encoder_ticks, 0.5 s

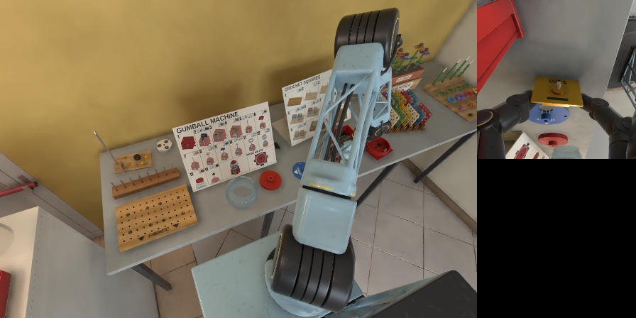R joints 39 56 -25 102 46 56 96, 433 -447 37, 7 41 -91, -98 18 0, 52, tips 0 -38 175, 30 114 166, 0 37 178, -30 111 168. Torso joints 626. Base. Camera 9 175 920, 56 -23 -80, -38 -93 0
2493,2685,1764,3204,2573,2689,3143,52,0,-38,175,30,114,166,0,37,178,-30,111,168,626,0,0,2048

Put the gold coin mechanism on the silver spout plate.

2486,2659,1753,3211,2559,2706,3155,52,0,-38,175,30,124,158,0,37,178,-30,125,157,626,0,0,2048
